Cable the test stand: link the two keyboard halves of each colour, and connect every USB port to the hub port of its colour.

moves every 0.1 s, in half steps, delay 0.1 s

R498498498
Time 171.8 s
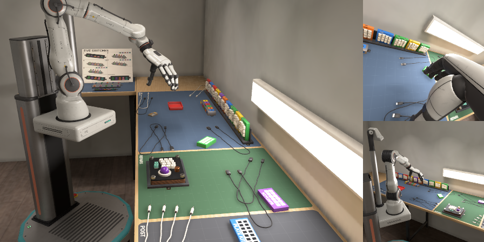C521 R474606665500600499589500455136t521485675i530648677m506649678r482650673l460647646e356507629

Ri499500500m500498500
Ri497500500m500473498r500485502l500497502
R500500498i494500500m501437479r501441491l502469509
Ri493500499m502424446r502417458l509424494
Rm503447440r503432425l510415454
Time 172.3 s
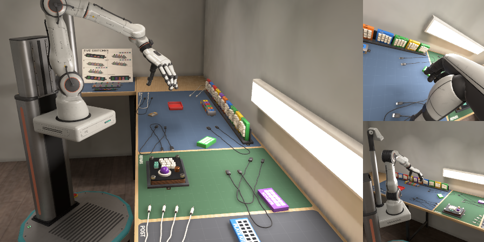C521 R474606665500600499589500455126t521485675i527648677m506615673r482624674l461637651e356507629

Rm502479459r502471436l506448436
Rr501495468l501487452
Rm500499491r501500492l500501483
Ri500501500m500500493r501500497l501502492
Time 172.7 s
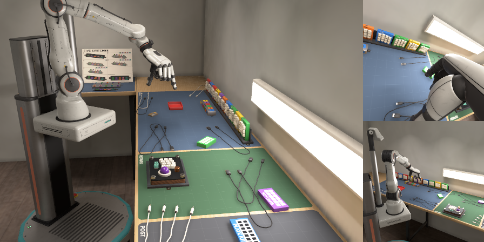C521 R474606665500600499589500455097t521484675i522643678m509562612r485557597l469554593e356507629

R499490490t500506501i500496500l501501495
R499478476502500500500t500511501i500490500r500500499
R501476450506498497500t500514501i500488500
R502486421512494495500t500513500i500489500
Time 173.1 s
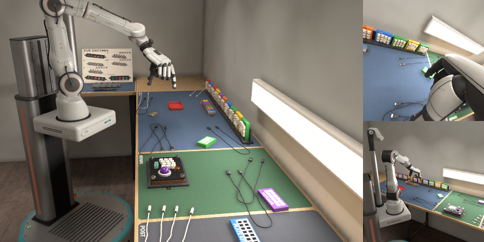C521 R474604663500600499589500455087t522491676i522637678m509562605r486557594l470555585e354507628

R503496401513494495500t499512500i499488500
R503504395513494495500t499512500i499489500
R503508395513494495500t500512500i500489500
R503510399511496493500t500511500i500489495
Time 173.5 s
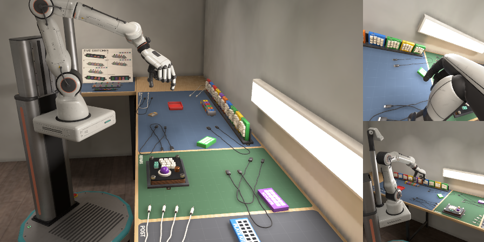C521 R475603644502600509592502460063t521507677i521622678m509562605r486557594l470555585e343509629

R504510405509496493500t501509498i500488488
R503512413510496495500t500509494i501488481
R503512419508498495500t500510486i502489484
R502512421508498495500t501509484i503490491
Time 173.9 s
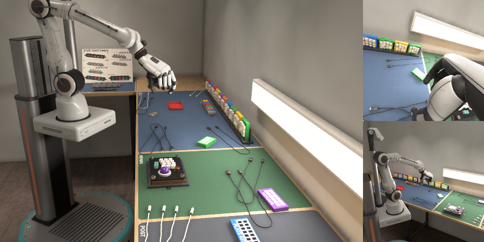C521 R476606625505598519593502464041t522521674i522604665m509562605r486557594l470555585e343509636

R501514419508496495500t500503492i501490498
R503516413510496495500t501506492i500495500
R504518405510496495500t502510494i500496500
R505520397512494495500t502510495
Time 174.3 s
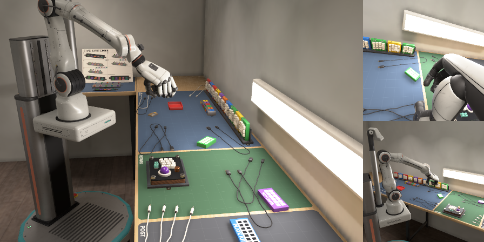C521 R476609608507596527594502467026t522530660i524593657m509562605r486557594l470555585e352507637

R504522391512494495500t501508498
R504524389512494495500t500498499i501497499r500500499
R502522389512494495500t500504497i502490496m500500497r500501497l500501497
R502522391513494495500t500501500i500500499m500500501r499500500l501500500
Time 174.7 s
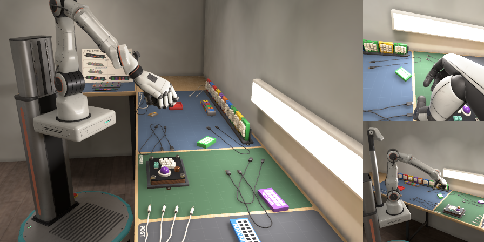C521 R478614585509592537596501472015t524540654i525591657m509562605r486557594l470555585e369507626

R505522393513494495500t501506499i500497499m500500499r500500499l501500499
R505524395512494495500t501500502i499505502m500500502r500500502l500500501
R502522405510496497500t500500501l500500501
R502516423508498497500
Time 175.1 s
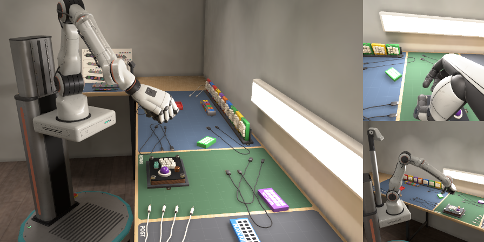C521 R479619561511587547597500477009t525544653i525587655m509562604r486557593l470556584e383513606

R501510450
R500504480
hold
hold
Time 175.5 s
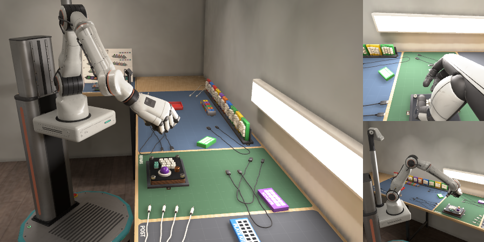C521 R479622549511585551598500478012t524543654i525591656m509561605r486557594l470556585e388519595

R498498502
hold
R498496502
hold
hold
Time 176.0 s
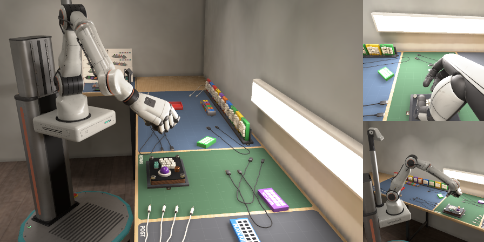C521 R479621550511586550598500478012t524543654i525591656m509561605r486557594l470556585e387518596

R496498502
hold
hold
B501501506
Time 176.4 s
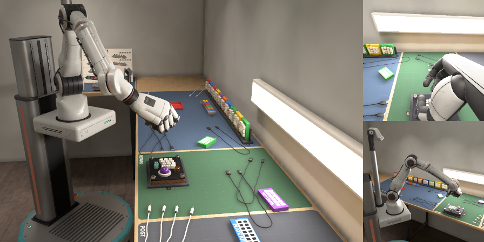C521 R479621550511586550598500478012t524543654i525591656m509561605r486557594l470556585e387518596

B502502518
B504503532
R500498502 B506504544
B507506555
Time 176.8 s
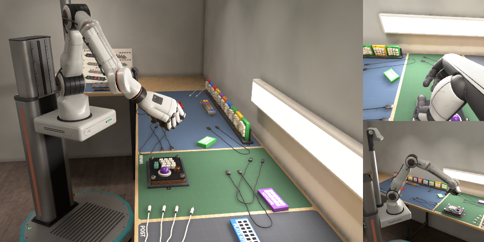C521 R486621559508586551599500485012t524543654i525591656m509561605r486557594l470556585e390518598

B507507564
B508508570
B509508573
B509508574
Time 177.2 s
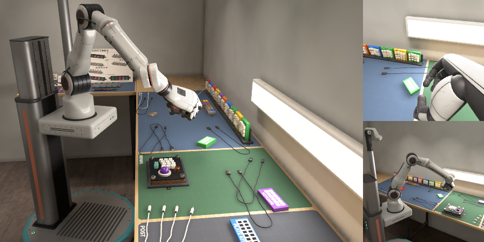C521 R504621589497586552600500505012t524543654i525591656m509561605r486557594l470556585e402518608

B509507573
B508507567
B507506559
B506505550
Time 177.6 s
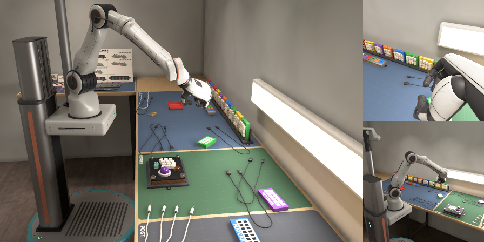C521 R516621625486586550597500526012t524543654i525591656m509561605r486557594l470556585e412518622

B505504539
B503503526
B501501512
hold
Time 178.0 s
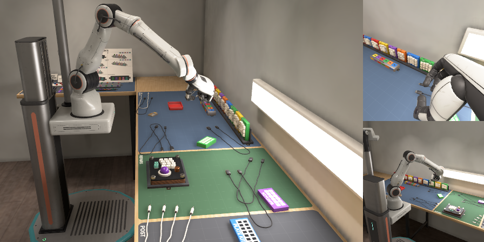C521 R518621643481586548593500536012t524543654i525591656m509561605r486557594l470556585e416518630

hold
hold
hold
hold
R510508503
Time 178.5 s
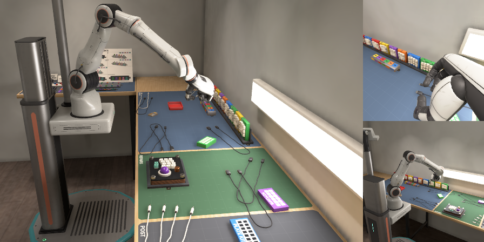C521 R518621643481586548593500536012t524543654i525591656m509561605r486557594l470556585e416518630

R524522506
R540536510
R551546511
R557556512
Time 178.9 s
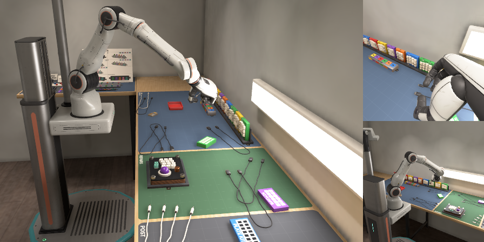C521 R523626644481586548593500536012t524543654i525591656m509561605r486557594l470556585e422522629

R559564513
R552568513499500497500
R542568510
R526558507
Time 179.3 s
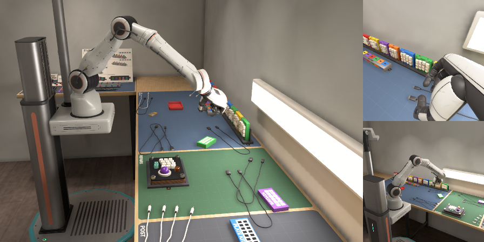C521 R536640646480585548593501537012t524543654i525591656m509561605r486557594l470556585e435532627

R512542502
R503520499
R500504500
R498498499
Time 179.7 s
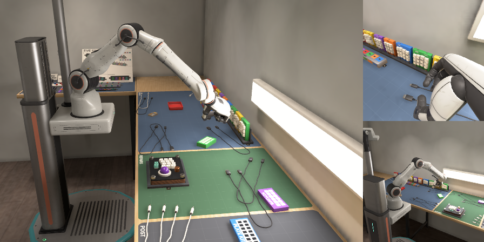C521 R540649647481586548593500537012t524543654i525591656m509561605r486557594l470556585e441538626

hold
R496502503
R493520519
R488540536
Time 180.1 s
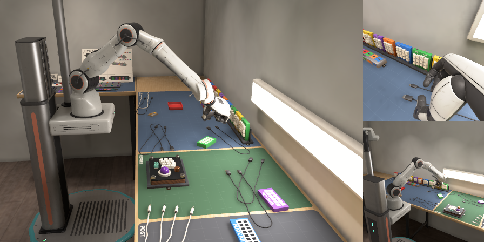C521 R540650647481586548593500536012t524543654i525591656m509561605r486557594l470556585e441538626

R483552545500498500500
R485554542
R489550530
R492542520
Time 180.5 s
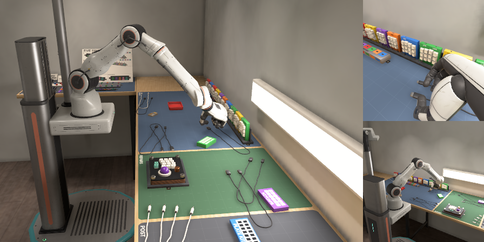C521 R537660656481586547593500537012t524543654i525591656m509561605r486557594l470556585e443541629

R495534509
R498524504
R498516499
R496512500
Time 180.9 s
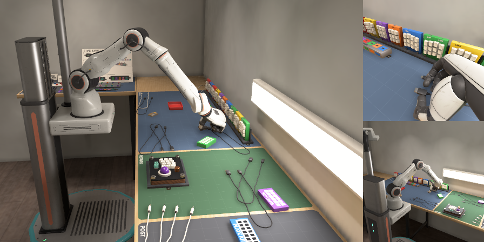C521 R537668659481586548593500537012t524543654i525590656m509561605r486557594l470556585e446544630

R496512500
hold
Ri498502501
hold
Rt499499501
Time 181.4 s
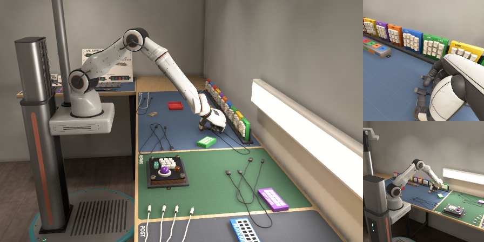C521 R537668659482586548593498537012t525543654i525590656m509561605r486557594l470556585e446544629

R496508500
R496502500i498502502
Rt499499501
Rt500503501i500499501
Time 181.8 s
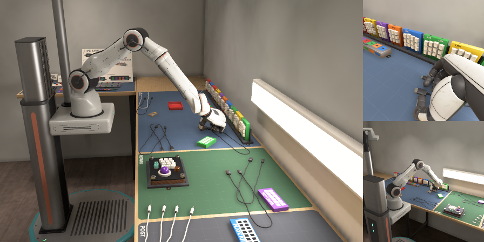C521 R537668659482586548593499537012t524542654i524591656m509561605r486557594l470556585e446544630

Rt500505500i501495500
Rt500505500i501494500
Rt500504499i501494499
Rt500502500i500494500
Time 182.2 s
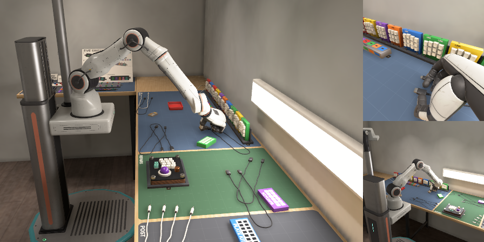C521 R537668659482586548593499537007t524546655i525587657m509561605r486557594l470556585e446544630

Rt500502500i500495500
Rt500502500i500495500
Rt500503500i500499500
Rt499500500i500498499r500500499
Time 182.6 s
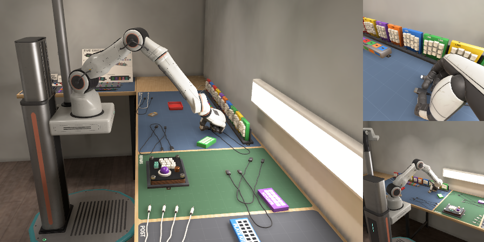C521 R537668659481586548593499537001t525549654i526581657m509561605r486557594l470556585e446544630

Rt500502499i501496498m500500497r500500497l500500497
Rt500504498i501493497m500499495r500500496l501500496
Rt500505498i501494497r500500496l501501496
Rt500507498i501493497m500500495r500500496l501501496
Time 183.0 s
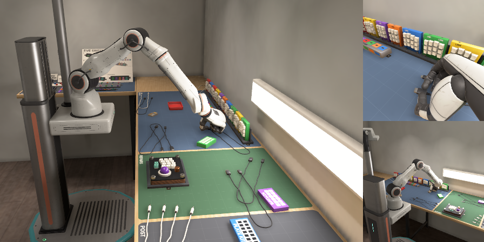C521 R537668659481586548593500537000t525549654i526580657m509561602r486557591l470556582e446544630

Rm500500495r500500496l501501496
Rm500500496r500501496
Rm500500496r500501496l500501497
Rm500500496r500501496l500501497
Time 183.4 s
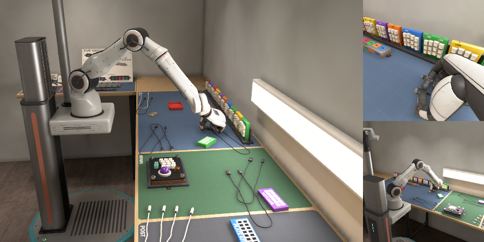C521 R536668659481586548593500537000t525549654i526580657m509561596r486557586l470557577e446544630

R497500501m500500496r499501496l500501497
R497494501m500501497r499501497l500501497
R497486501
R498476499t501505497i501494497m500502498r500502498l500501499
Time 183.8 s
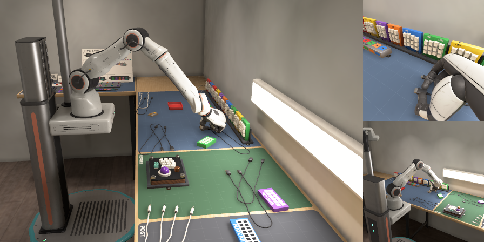C521 R536668659481586548593500537000t524549655i526580657m509561591r486558581l469558574e446544630

R498470499t501503498i501496498m500502498
R497464505i501497499m500501500r500502500l501500501
R496458516501500498500t500503499m500500502r500500502l501499502
R494456537503502495500m500500503
